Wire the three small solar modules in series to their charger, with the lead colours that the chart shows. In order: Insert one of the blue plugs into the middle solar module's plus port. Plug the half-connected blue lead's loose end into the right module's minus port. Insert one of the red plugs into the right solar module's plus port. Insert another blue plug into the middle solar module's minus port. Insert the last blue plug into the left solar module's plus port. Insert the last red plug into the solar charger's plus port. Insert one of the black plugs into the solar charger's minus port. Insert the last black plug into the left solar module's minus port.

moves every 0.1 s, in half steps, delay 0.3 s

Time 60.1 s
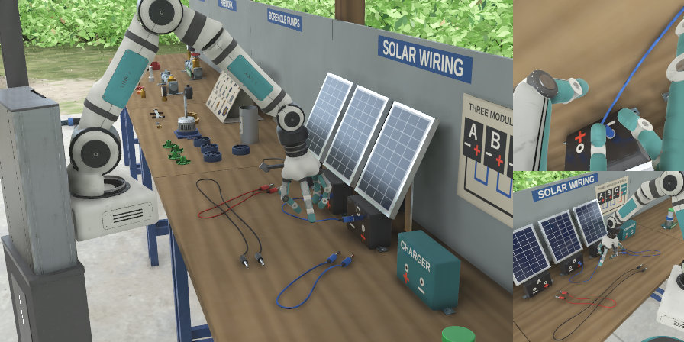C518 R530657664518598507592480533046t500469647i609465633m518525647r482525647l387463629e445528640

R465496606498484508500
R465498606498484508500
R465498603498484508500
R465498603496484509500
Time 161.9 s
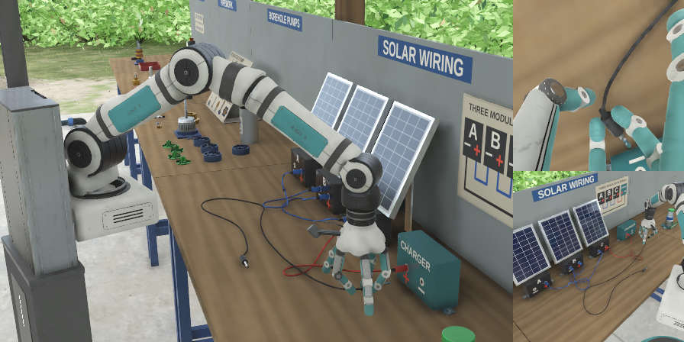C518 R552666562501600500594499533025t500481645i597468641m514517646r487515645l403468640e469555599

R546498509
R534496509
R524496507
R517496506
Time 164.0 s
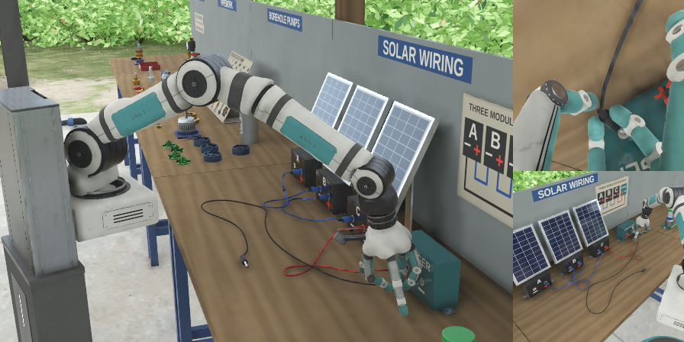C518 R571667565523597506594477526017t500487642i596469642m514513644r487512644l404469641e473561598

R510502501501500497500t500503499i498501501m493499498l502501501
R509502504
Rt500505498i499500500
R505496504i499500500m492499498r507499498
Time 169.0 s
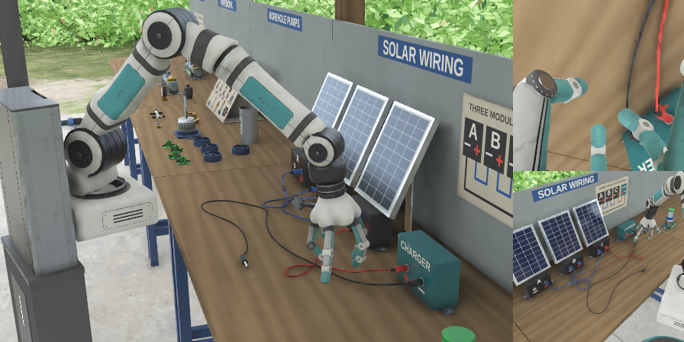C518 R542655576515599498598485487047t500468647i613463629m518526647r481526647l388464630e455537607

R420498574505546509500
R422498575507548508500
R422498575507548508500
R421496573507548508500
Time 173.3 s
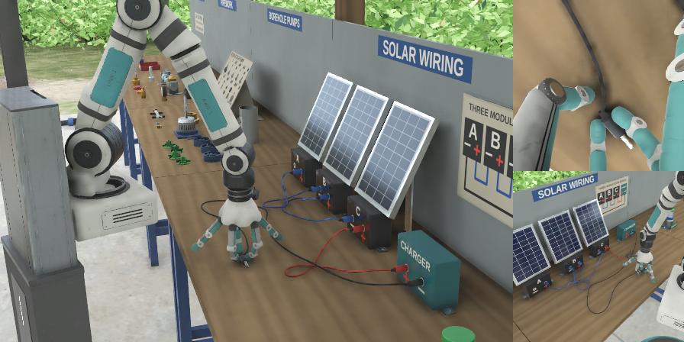C518 R487675628499600507525507403028t500480645i608465634m514518646r486518646l391464632e438524627

R498484501t500498501l504501503
R498472501i499501501r502500500l502501501
R499458498i498501501
R499448498t500501500m498500500l501500501
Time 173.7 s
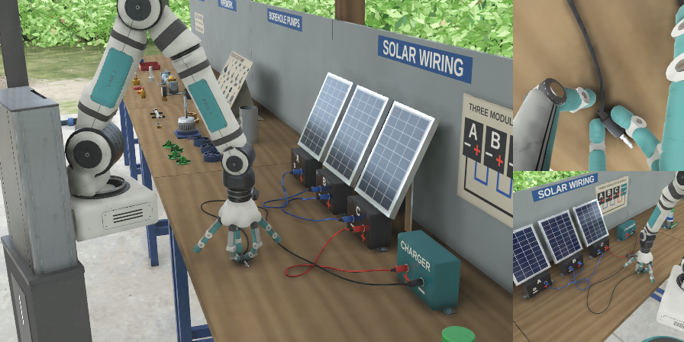C518 R487675628498600507525507403025t500482644i603466637m514517645r486517645l396466637e438524627

R499452498l503501502
R497466499i497501502l503501502
R500482500i496501502m498499499l500500499
Rr502499499l500500499
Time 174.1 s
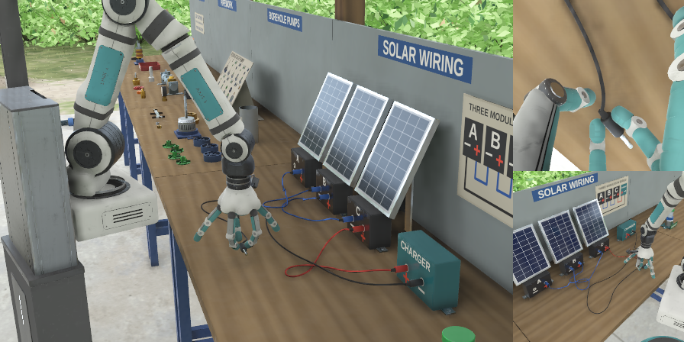C518 R487667628498600507524507403026t500481645i601467639m514517646r486517646l398467638e430521627

Rl501500501
hold
hold
R498498513500496500500l501500500
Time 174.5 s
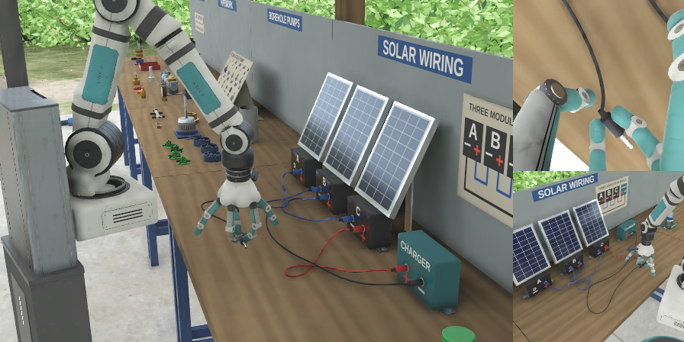C518 R487663628498600507525507403026t500482645i597468641m514517646r486517645l400468639e426519628

R497498531500490500500l498500499
R497500557498482501500l498500499
R496500580497476499500l500501500
R495500599499470498500l498499499
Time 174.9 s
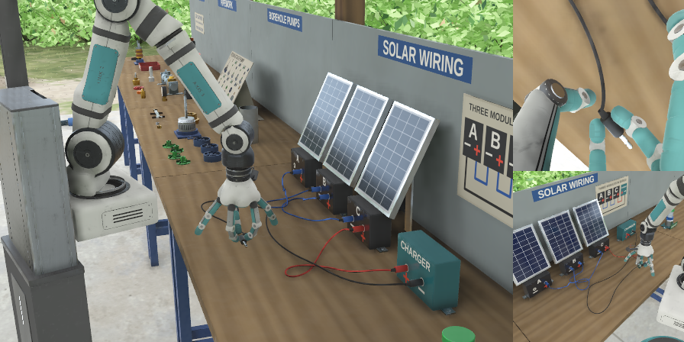C518 R487663629498600507526507404025t500482645i597468641m514517645r486517645l402468641e426519628

R494498606500466500500
R494498610500466500500l499499499
R495500612502466499500l499500499
R494500610502464499500
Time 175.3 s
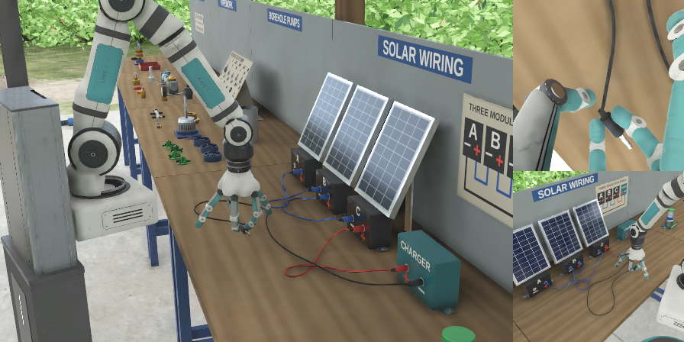C518 R486663648497600505544505411025t500482645i597468641m514517645r486517645l400468640e426519633

R496498609502464499500l501500500
R494498610500464500500l502501501
R495500612500464500500l503501502
R497500611502464499500l503501502
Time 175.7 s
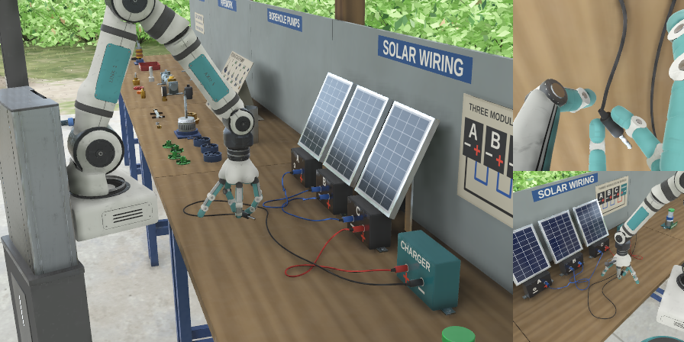C518 R484663671497600503566504425025t500482645i597468641m514517645r486517645l398467638e428521641

R497498611502464499500
R496498609502466499500
R498498608502466499500
R498498608502464499500
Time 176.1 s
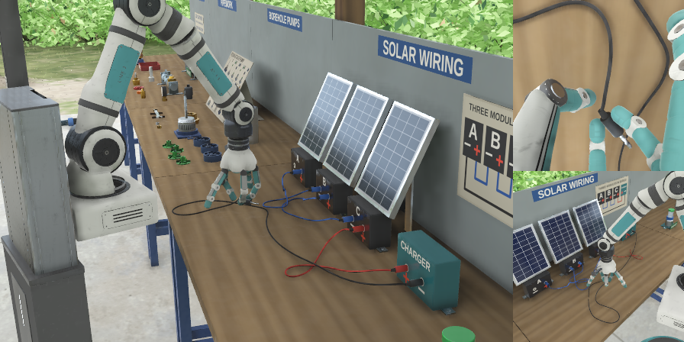C518 R484663696497600501583503445025t500482645i597468641m514517645r486517645l402468640e432524651

R498498608501464497500
R498498608501464497500
R498498608502464499500
R500498607502464499500
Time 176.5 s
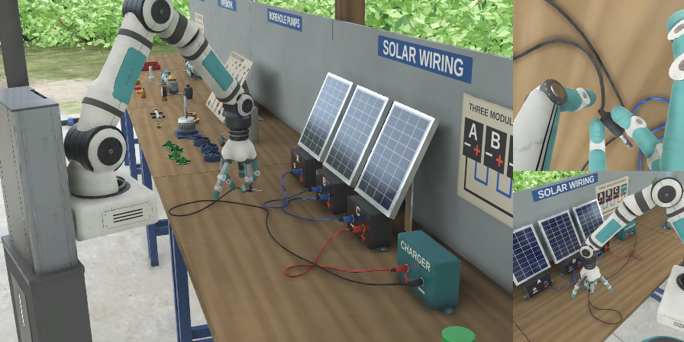C518 R483663720497600500595503468025t500482645i597468641m514517645r486517645l403468641e435529663

R500498607502466499500
R502500604502466499500
R506502599502468499500
R512504589502472499500
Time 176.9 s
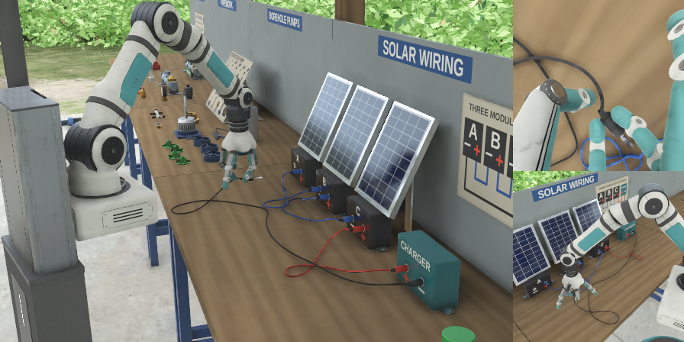C518 R483663743498600499600502495025t500482645i597468641m514517645r486517645l403469641e437537676

R517506580504476498500
R527510565504480498500
R532512551502486499500
R533512535502492499500
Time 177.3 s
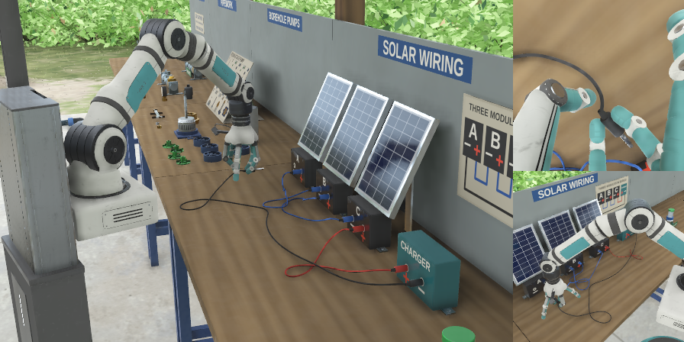C518 R484664762499600499599501515025t500482645i597468641m514517645r486517645l403469641e439549688

R528510521502496499500
R516504509
hold
hold
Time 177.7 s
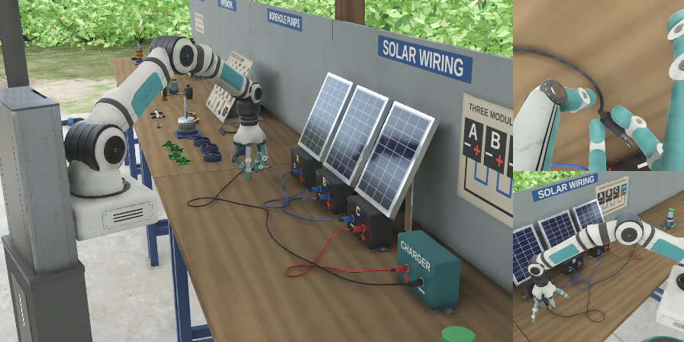C518 R491667775500600500596500526025t500482645i597468641m514517645r486517645l403469641e443561695

hold
R498498496
hold
hold
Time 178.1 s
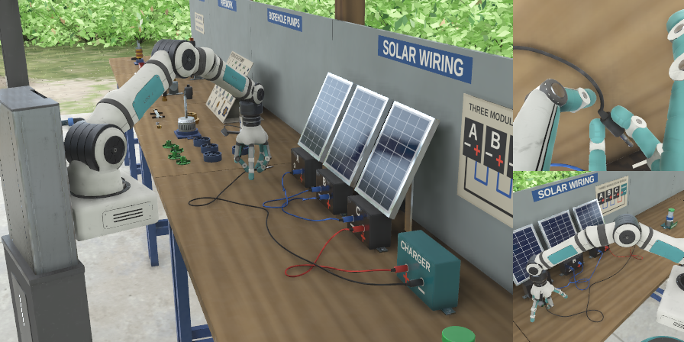C518 R493668776500600500596500527025t500482645i597468641m514517645r486517645l403469641e444563696

hold
R513496495
R527494492
R544494492
R554496495
R554498498
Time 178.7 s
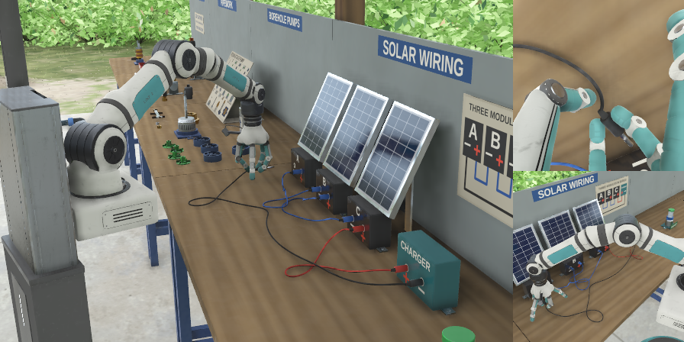C518 R495668775500600500596500527025t500482645i597468641m514517645r486517645l403469641e444564696

R548496501
R534496504
R524498503
R520498503
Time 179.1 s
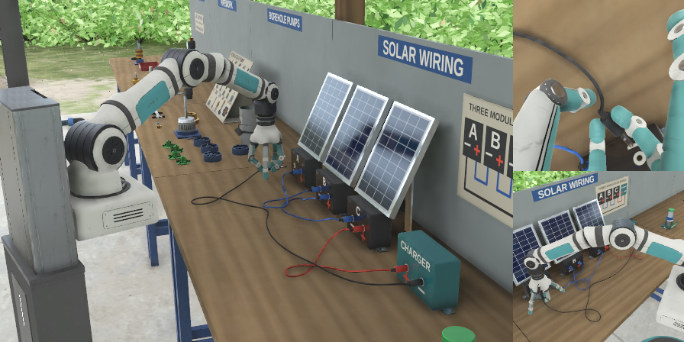C518 R505667775500600500596500526025t500482645i597468641m514517645r486517645l403469641e449570696

R517496502501500497500
R512496500503500489500
R504496498506500478500
R498496496507500471500
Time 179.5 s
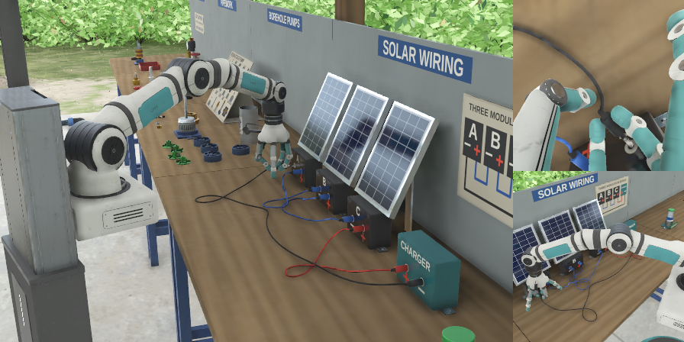C518 R511667776500600500596500526025t500482645i597468641m514517645r486517645l403469641e452576697

R496498497508500468500
R496500497506500478500
hold
hold
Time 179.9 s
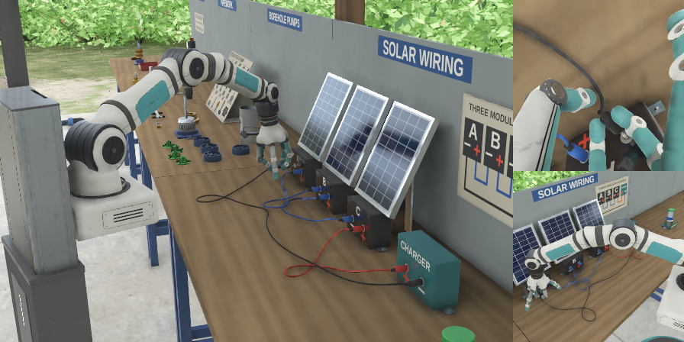C518 R513667777516599504595484526025t500482645i597468641m514517645r486517645l403469641e449569696

hold
hold
hold
R498496496
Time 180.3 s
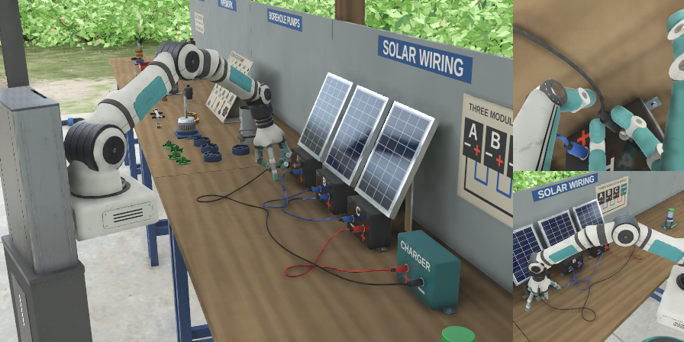C518 R512667777522597506594477526025t500482645i597468641m514517645r486517645l403469641e446565695

R498494496
hold
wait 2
R503500496t500502499i501500500m497498499r503499499l500500499
R505500497t500506497i500500501m495495497r505496497l501500500
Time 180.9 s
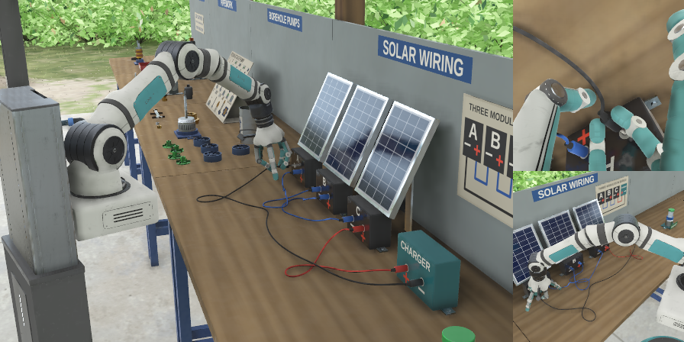C518 R512667777522597506594477526025t500482645i597468641m514517645r486517645l403469641e446564695

R509498500501500497500t500509496i497501502m493493496r507493496l503501502
R512496500502500495500i495502503l504501503
R514496501i496501502l505502503
R514494501501500497500i496501502m493497498r507497498l505501502
R514498501501500497500t500504498i496501502
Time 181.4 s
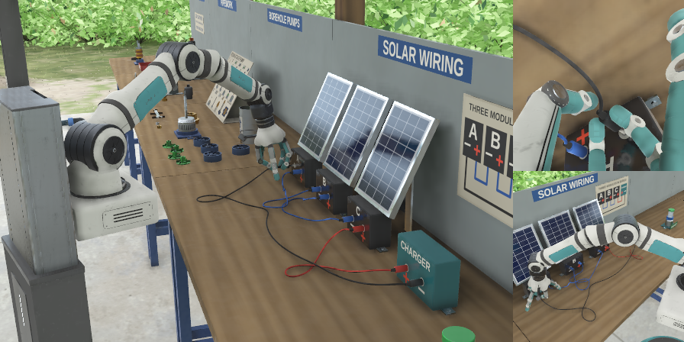C518 R513667777522597506594477526020t500485643i598468641m513515645r486515644l403469641e447565695

R512500500l503501501
R509502500t500505498i497501501r507498498
R506502499502500499500
R506498499m493498498
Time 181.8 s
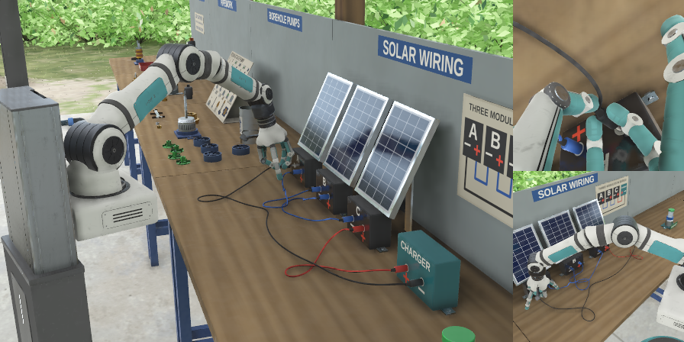C518 R516667778525597506593474526014t500488642i592470644m513510644r487510643l409470644e447566695

R505494497t500506497
Rr508499498
R505496497m493498497r508498497
Rt500507497
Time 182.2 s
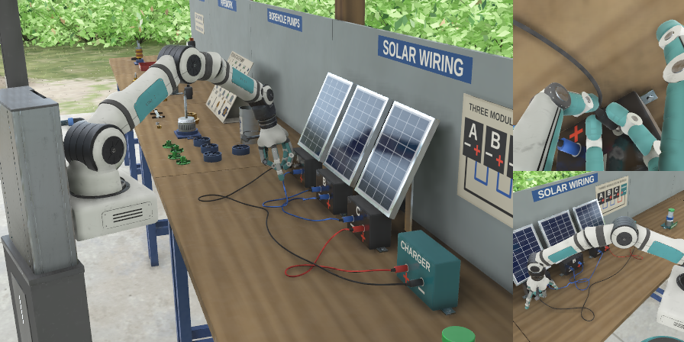C518 R516667778526596507593474526013t500488643i589471645m513509644r487509644l411471645e448567696

hold
R504496498501500497500t500510495i501500500m491496496r510496496l499500500
R503498496504500491500t500517489m487490491r514490491
R501498497505500484500t500519487m486489489r515489489
R500498496504500482500m485489489r515489489l501500500
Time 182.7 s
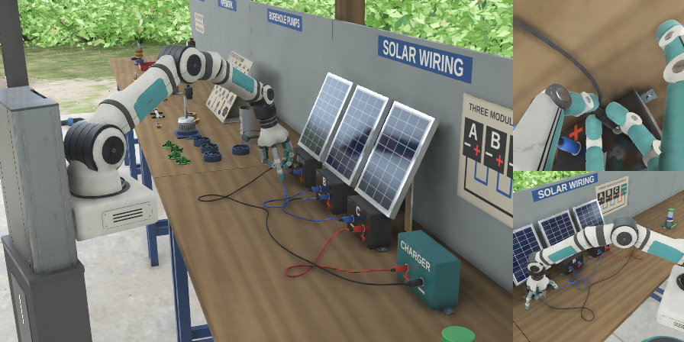C518 R517667778526596507593474526013t500488644i589471645m513509644r487509644l411471645e448567695

R503498496505500484500i499500500
R504498498506500485500m486490490
R506498499503500489500
R513498499
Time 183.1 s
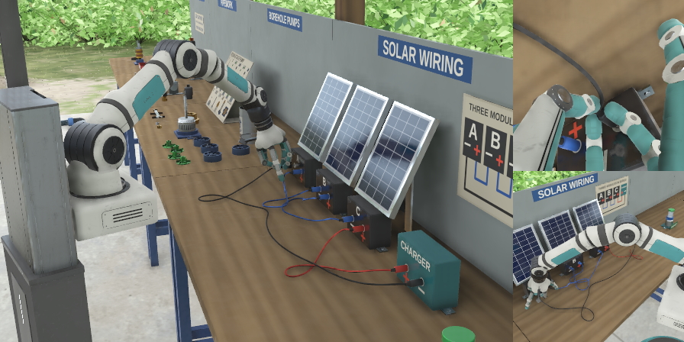C518 R516667778535593509590464525010t500490642i590471645m512507643r487508643l410471645e445564695

R522496502503500496500t500514490m489495494r512494493
R529496502t500510493i501500500m492498496r507500498l499500500
R526496502t500507496i503499499m494500498r505503500l497499499
R522494502t500505498i505498498m495502500r504504502l495499498
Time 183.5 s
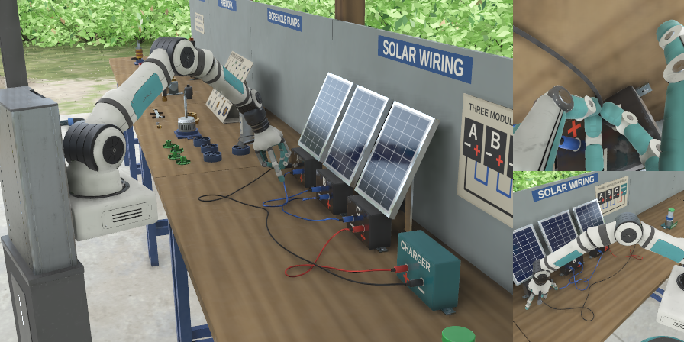C518 R517668778540591511587458525001t500492641i589471645m509503641r492502639l411471644e444562695

R524492503i506498497l495499497
R527496503t500507496m493502499r505504501l495499498
R527498503t500510494i503499498m492502499r506504501
Rt500513492r506505501
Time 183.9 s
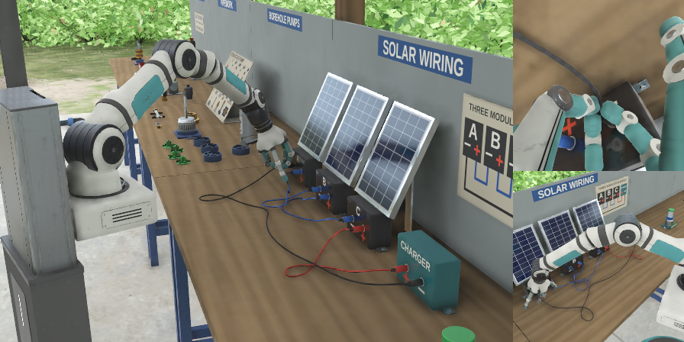C518 R519668779541591511587458525003t500491642i592470644m510502640r492501639l408470644e445564695

Rt500515491m491504500r506506502
hold
Rt500517489i499501501m491504500r507506502
R516498500m492503500r505505502l500500499
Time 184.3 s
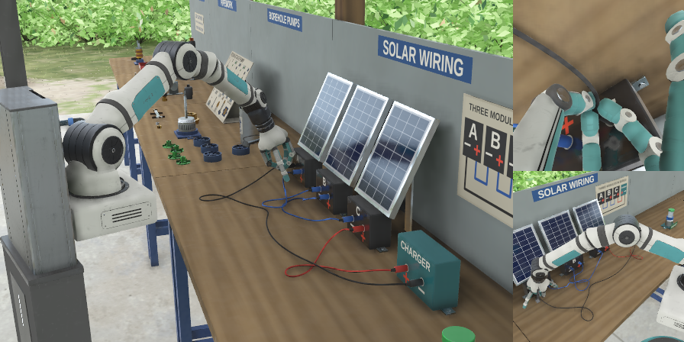C518 R520668779541591511587458525006t500486645i596468641m510497638r492496636l403469641e446565695

R505496497t500510494i503499498m496508503r502509505l496499497
R493496495t500496499i511496492m502517507r495518509l490496492
R479496491t500486501i513496491m507523508r490524510l486495489
R471494489t500484502i512496491m509525509r489525510l487496490
R476494490i509497493m508523507r491524507
R482494492t500495501m504517504r497511503
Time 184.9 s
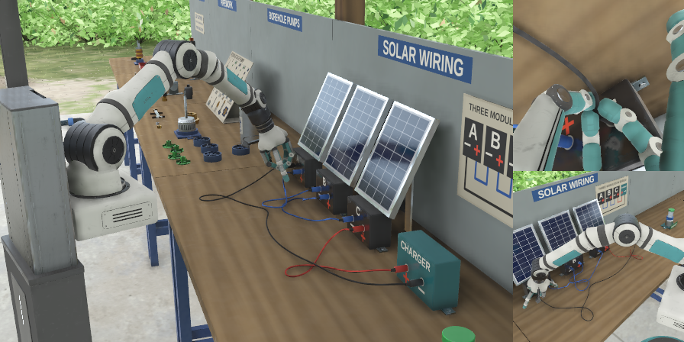C518 R520668779541590511587457524005t500487645i599468640m511498639r492498637l400468639e445563695

R480490493t500499500m499505500r501503500
R475484491499500503500t500499500m499500499r501499499
R466474489497500511500t500496500m501499499r499502499
R458462486494500519500t500498500m500499500r499501500
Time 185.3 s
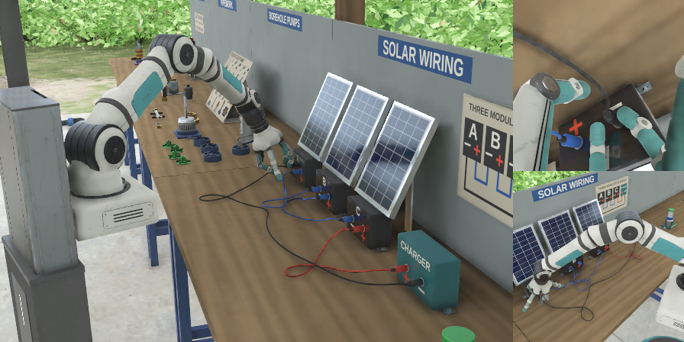C518 R515667777541590511587457524044t500471647i612464630m519525647r482525647l387463629e443559694

R445446482494500526500t500495500m502502500r497504500
R434432479491500530500t500498500m501501500r499501500
R428424478491500530500t500495500m503504500r497504500
R428420478494500526500t500499500m501501500r499501500
